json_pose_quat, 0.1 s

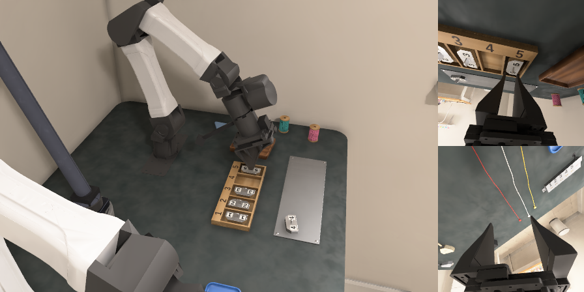R 346 -302 114, 33 6 -94, 48 85 22, 75. L 308 270 38, 48 -2 -88, 0 100 -2, 21. Camera 441 -548 691, -21 78 -59, 97 26 0
{"right": {"position": [0.346, -0.302, 0.114], "rotation": [0.154, 0.262, 0.950, 0.072], "gripper": 0.075}, "left": {"position": [0.308, 0.270, 0.038], "rotation": [0.248, 0.000, 0.969, -0.008], "gripper": 0.021}}

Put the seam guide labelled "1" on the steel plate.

{"left": {"position": [0.310, 0.248, 0.062], "rotation": [0.250, 0.001, 0.968, -0.006]}}
